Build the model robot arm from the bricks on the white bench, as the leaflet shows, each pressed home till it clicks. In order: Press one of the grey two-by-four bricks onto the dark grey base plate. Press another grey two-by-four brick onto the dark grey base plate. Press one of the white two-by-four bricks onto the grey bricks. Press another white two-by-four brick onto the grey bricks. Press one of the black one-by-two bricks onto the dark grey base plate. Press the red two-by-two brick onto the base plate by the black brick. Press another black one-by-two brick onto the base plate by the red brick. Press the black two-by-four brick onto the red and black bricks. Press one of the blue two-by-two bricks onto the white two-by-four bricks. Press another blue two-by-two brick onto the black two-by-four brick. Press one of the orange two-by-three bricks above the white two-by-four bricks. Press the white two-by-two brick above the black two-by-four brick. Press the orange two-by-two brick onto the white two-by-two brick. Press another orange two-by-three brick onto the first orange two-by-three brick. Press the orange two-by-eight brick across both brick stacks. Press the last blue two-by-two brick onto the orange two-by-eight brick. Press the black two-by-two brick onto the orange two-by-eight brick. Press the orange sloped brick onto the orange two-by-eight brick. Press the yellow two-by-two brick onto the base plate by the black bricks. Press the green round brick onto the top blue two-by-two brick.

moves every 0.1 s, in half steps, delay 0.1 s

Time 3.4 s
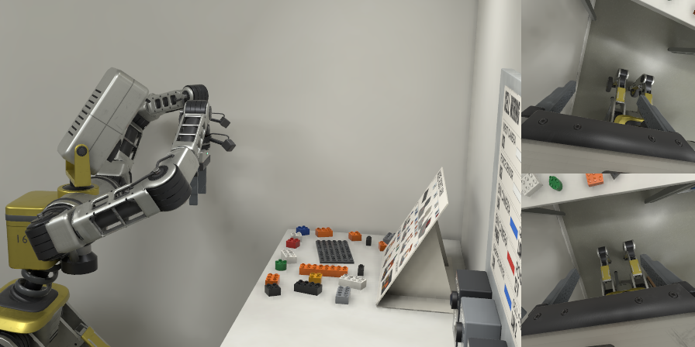C513 R464616712500600500490500401110e453594648 L457613776500600500489500401110e408579825

hold
R497502494
R495506486e496496481
R488512470e489490459
R482520451e478484436
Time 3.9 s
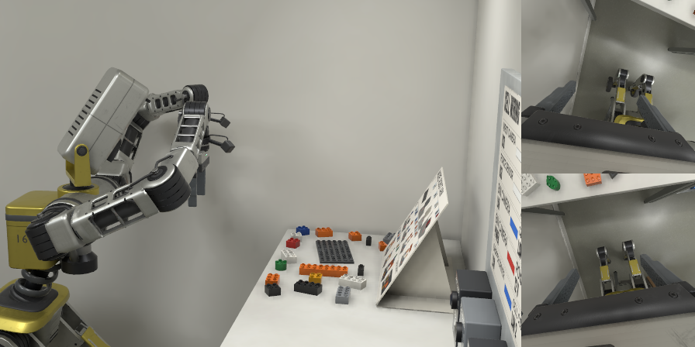C513 R462618707500600500490500401110e452593644 L457613776500600500489500401110e408579825

R474528428e465482412
R468534410e449482395
R461540400e443496389
R459542394e445522390
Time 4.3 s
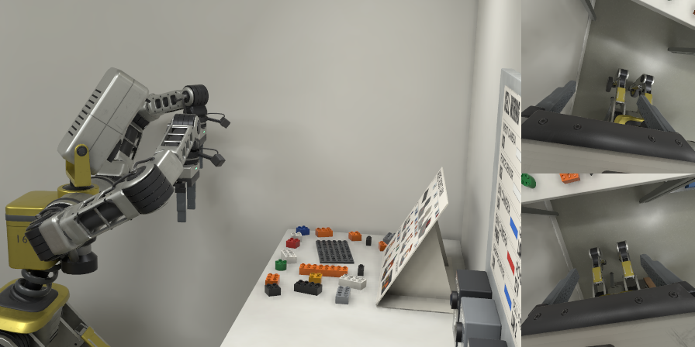C513 R456625690500600500490500401110e442590622 L457613776500600500489500401110e408579825

R459544391e443540395
R460544390e437552400
R461542394e428552408
R464540400e421552418
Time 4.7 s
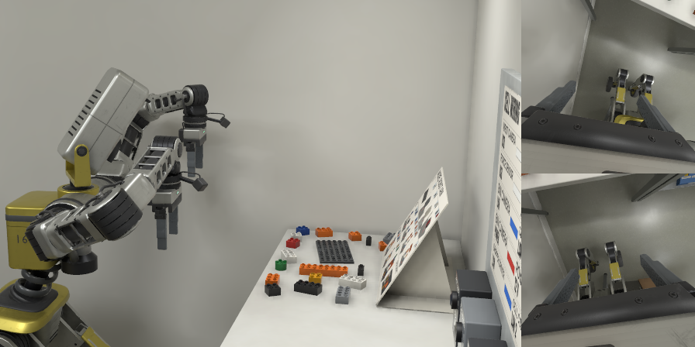C513 R446635665500600501490501401110e428600600 L457613776500600500489500401110e408579825

R468534413e424546436
R474528428
R481522447
R485516457
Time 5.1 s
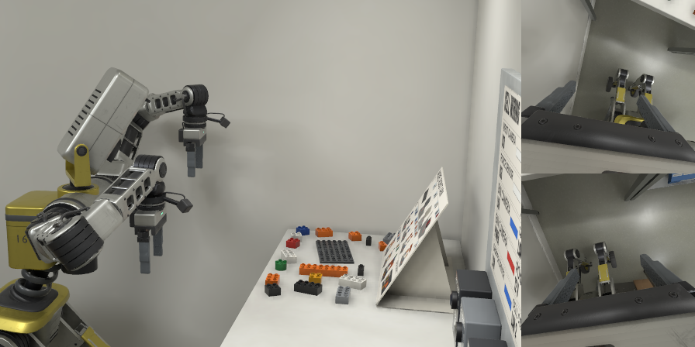C513 R442641651500600501490501401110e413609589 L457613776500600500489500401110e408579825

R490510468
R494506481
R497504491
hold
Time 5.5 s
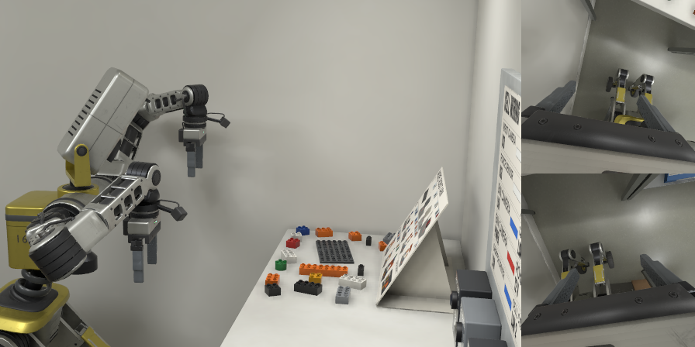C513 R440643647500600500490500401110e408612587 L457613776500600500489500401110e408579825

hold
hold
R500496500 L500498500
R500490500e497488500 L500490500e500490500
R500480500e497478500 L500480500e500480500
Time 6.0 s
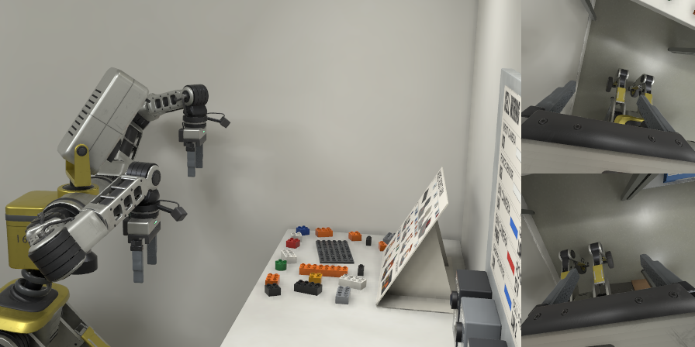C513 R440641647500600500490500401110e408611587 L457611776500600500489500401110e408578824

R500472500e499470499 L500470500e500470500
R500464500e500464500 L500464500e500464500
R500454500e501458501 L500454500e499458499
R500450500e501456501 L500450500e500456497
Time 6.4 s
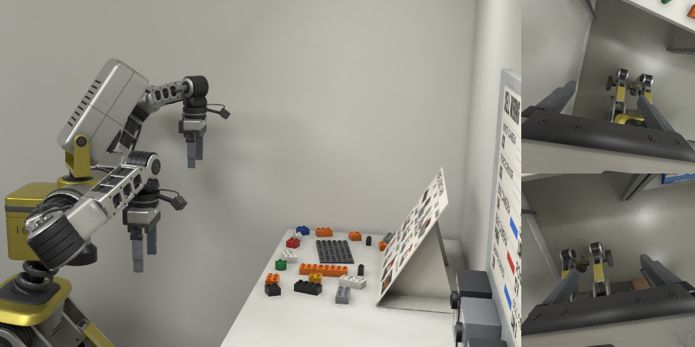C513 R440632647500600500490500401110e408603587 L458602776501600500489500401110e408570824

R500454500e501458501 L500454500e500458500
R500456500e500458500 L500458500e500458500
R500458500e500458500 L500458500e500458500
R500458500e500458500 L500458500e500458500
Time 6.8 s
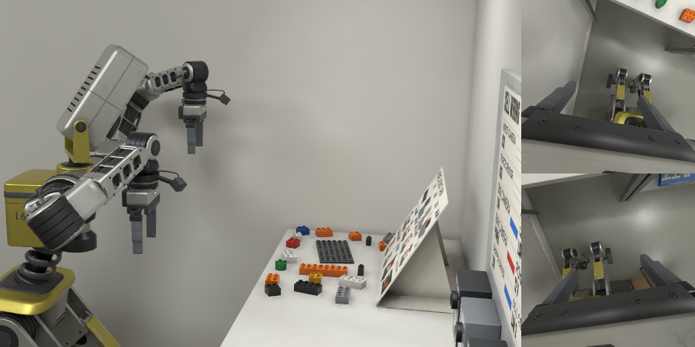C513 R440624647500600500490500401110e408594587 L457594776500600500489500401110e408561824

R500462500e500460500 L500462500e500458500
R500460500e500458500 L500460500e500458500
R500456500e500458500 L500456500e500458500
R500458500e500458500 L500458500e500458500
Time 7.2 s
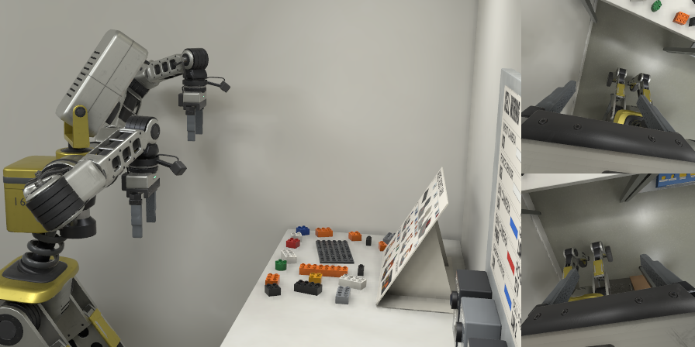C513 R440613647500600500490500401110e408585587 L457584776500600500489500401110e408552824

R500458500e500458500 L500458500e500458500
R500460500e500458500 L500460500e500458500
R500458500e500458500 L500458500e500458500
R500458500e500458500 L500458500e500458500
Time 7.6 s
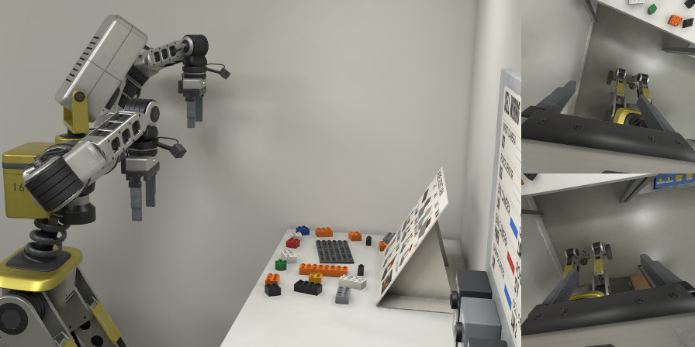C513 R440606647500600500490500401110e408576587 L457576776500600500489500401110e408543824

R500460500e500458500 L500460500e500460500
R500460500e500460500 L500460500e500460500
R500460500e500460500 L500460500e500460500
R500460500e500460500 L500460500e500460500
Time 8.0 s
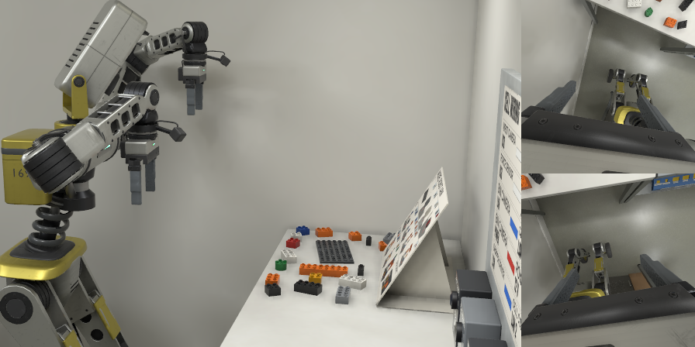C513 R440597647500600500490500401110e408567587 L457567776500600500489500401110e408534824

R500460500e500460500 L500460500e500460500
R500460500e500460500 L500462500e500460500
R500462500e500460500 L500462500e500460500
R500462500e500460500 L500462500e500460500
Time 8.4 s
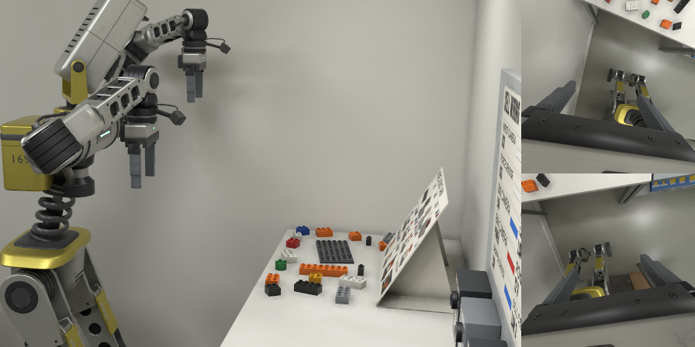C513 R440587647500600500490500401110e408558587 L457558776500600500489500401110e408526824

R500464500e499462499 L500462500e500462503
R500470500e499462499 L500468500e501464504
R500478500e499472499 L500478500e501472504
R500488500e499484499 L500490500e500486503
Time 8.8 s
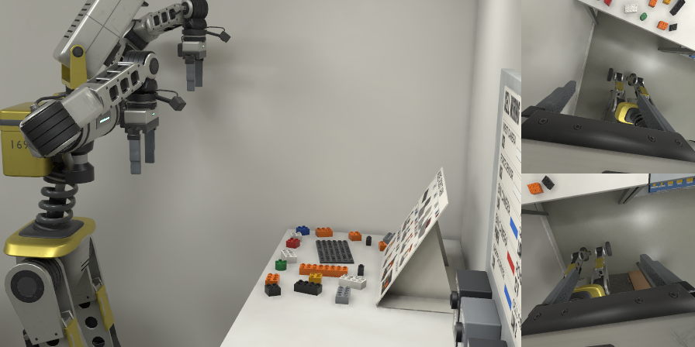C513 R440582647500600500490500401110e408551587 L457552776500600500489500401110e408518825

hold
L500498500
hold
hold
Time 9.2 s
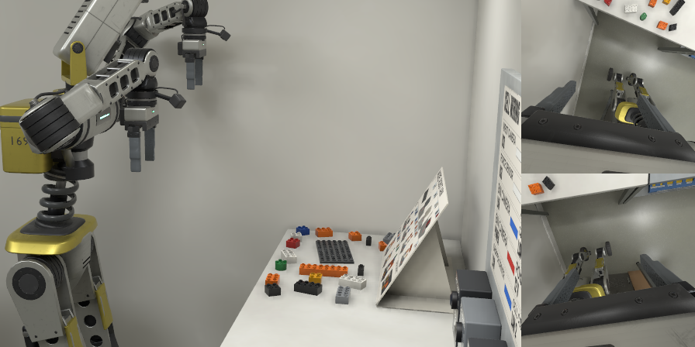C513 R440581647500600500490500401110e408550587 L457552776500600500489500401110e408518825

hold
B503500498
B511500492
B524500484
B537499475
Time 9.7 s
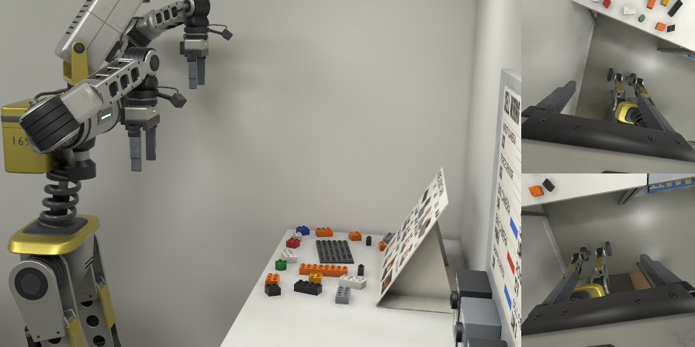C513 R442581645500600500488500401110e409550586 L463552774501600500487500401110e415518823

R504502499 B548498468
B555498462
L503500497 B561498459
B564498457
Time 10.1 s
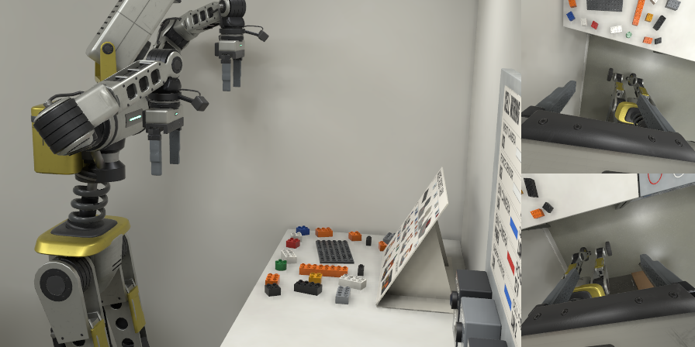C513 R460581633500600500475500403110e418550579 L496552759500600500475500403110e450518815

R501500499 B564498456
B562497457
B557497461
B549498467
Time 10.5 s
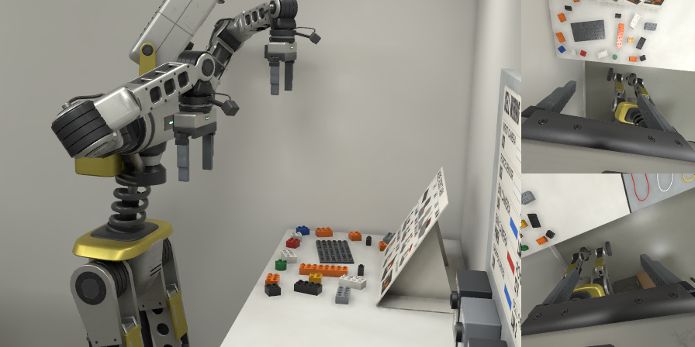C513 R474581621500600500465500406110e427550571 L524552741500600500464500407110e488517801

B539499473
B528500480
B516500489
R499498501 L496498504
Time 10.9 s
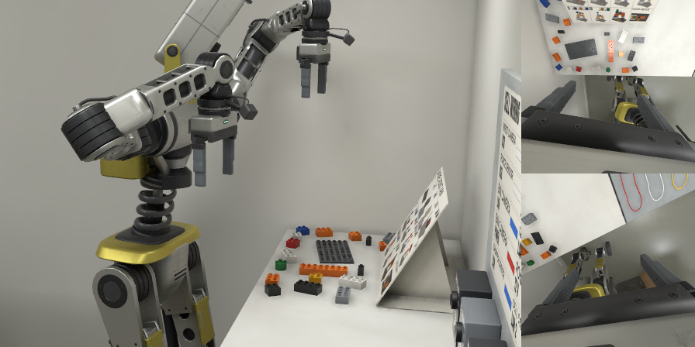C513 R481582613500600500459500409110e431550567 L539552730500600500459500409110e507517792

hold
hold
hold
hold
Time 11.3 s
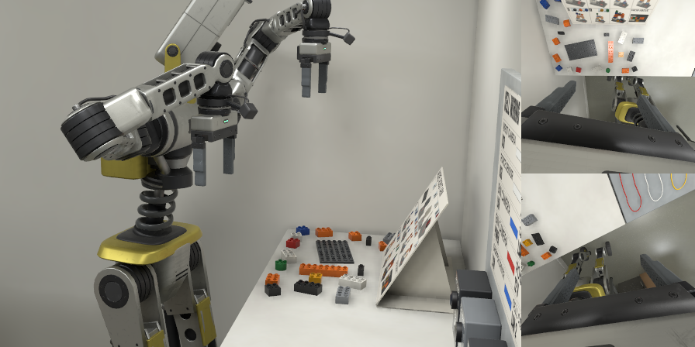C513 R480581614500600500459500409110e431550567 L538552731500600500459500409110e506518793

hold
hold
L505508506500498500500
L515520513500494500500
L526540525499490499500
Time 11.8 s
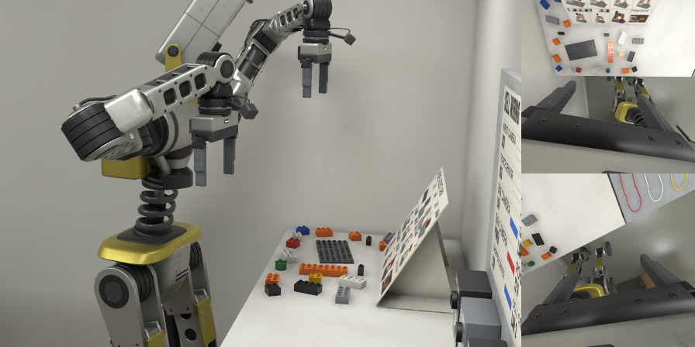C513 R481581613500600500459500409110e431550567 L539554732500600500461500408110e507519794

L537558537500484497500
L550576551499474496500
L560590562499466496460
L566598565500458494460
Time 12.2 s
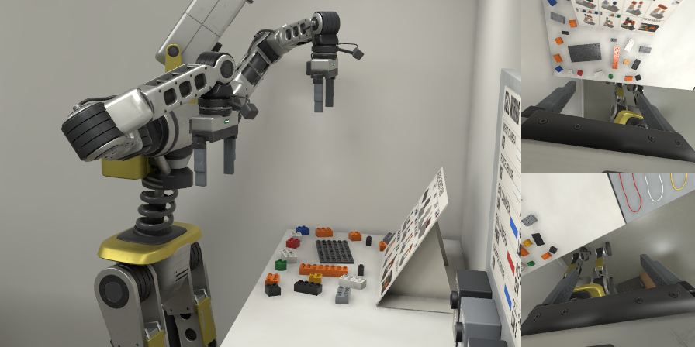C513 R481581613500600500459500409110e431550567 L548567741502600499474500403110e510532801

L567600566500454492460
L568600568500450492475
L567600569502448493500
L567600569503446492500
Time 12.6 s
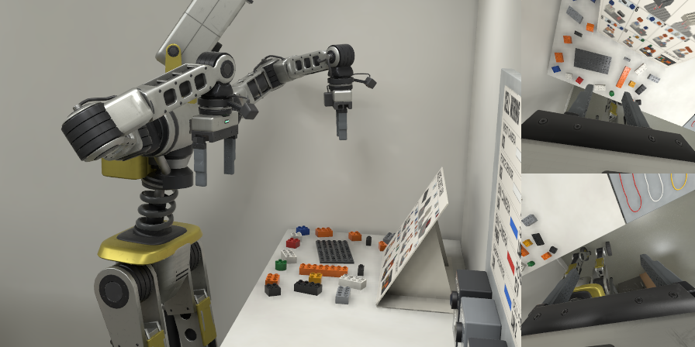C513 R481581613500600500459500409110e431550567 L562588755507600500509499400050e512553807

Re499500499 L567600569505444490500e508606503
L568600570505442490500e501570499
L568600573506442492500e504538496
L567600572506444492500e513546488
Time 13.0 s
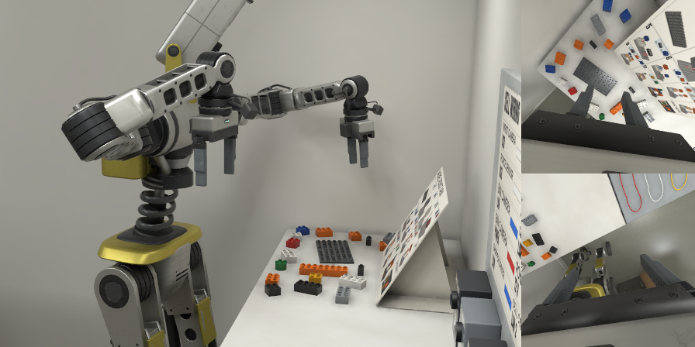C513 R481581613500600500459500409110e431551567 L577610769511599506548500412050e513570807

L568598570506448492500e521566478
L568600570506450495500
L565600570506452495500
L563598567506458495500
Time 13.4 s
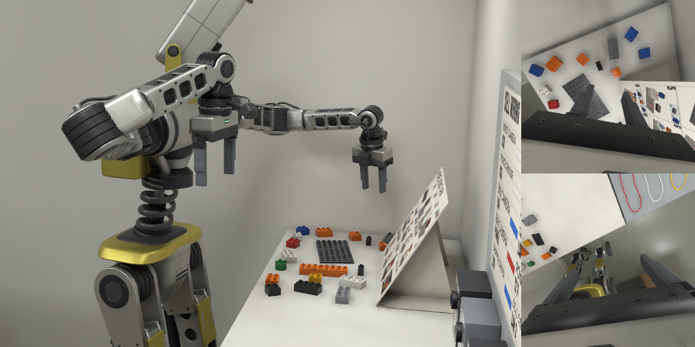C513 R481581613500600500459500409110e431550567 L593634786511598514580500440050e518585800

L559598563506464495500
L546588550506472495500
L533576538504480496500
L520560525503488497500
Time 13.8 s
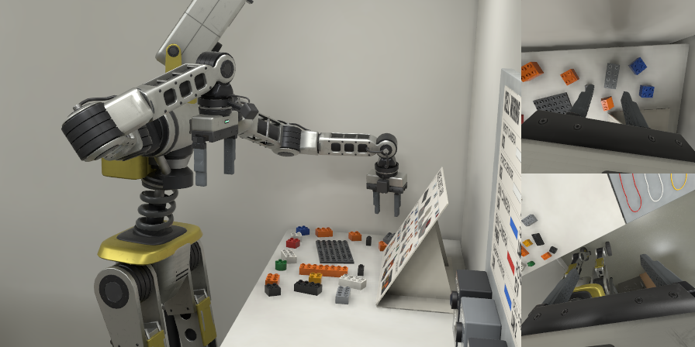C513 R481581613500600500459500409110e431550567 L602651795509598519590500456050e526594790

L512548516
L505532509
L501520504
L501508501
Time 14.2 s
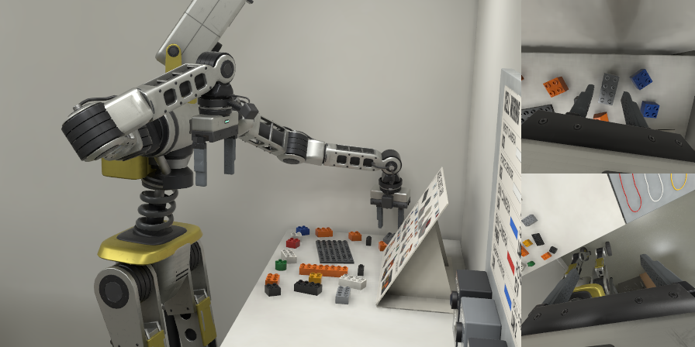C513 R481581613500600500459500409110e431550567 L604661798509598520592500460050e528597786

L501502501
hold
hold
L501512499
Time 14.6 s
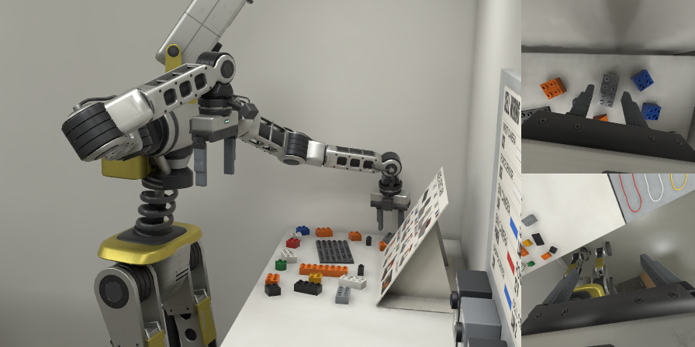C513 R481581613500600500459500409110e431550567 L604661798509597520592500460050e528597786

L503526497
L503530497
L501526499
L500518500
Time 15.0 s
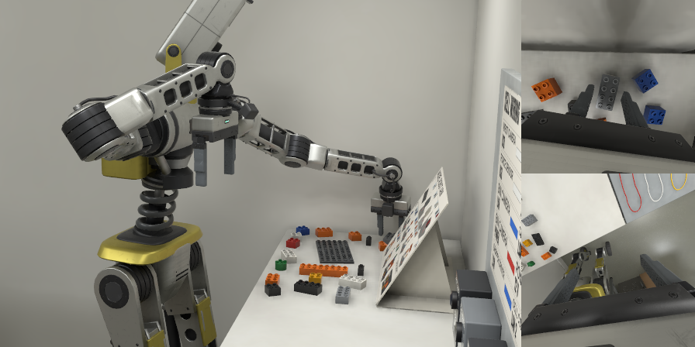C513 R481581613500600500459500409110e431550567 L605667798509597520592500460050e529598783

L500510500
hold
hold
L500500500500500500470
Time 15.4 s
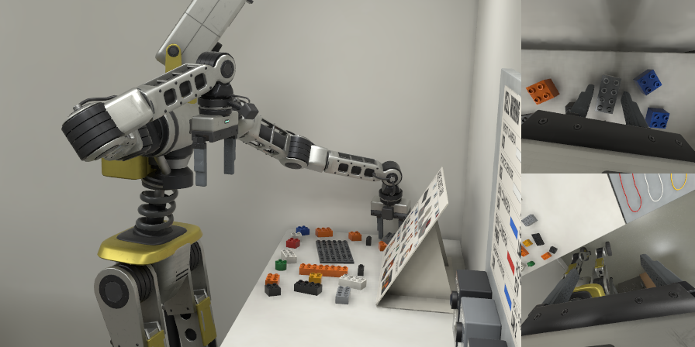C513 R481581613500600500459500409110e431550567 L605668798509597520592500460050e529599783

hold
hold
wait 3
L500488500
L494476500
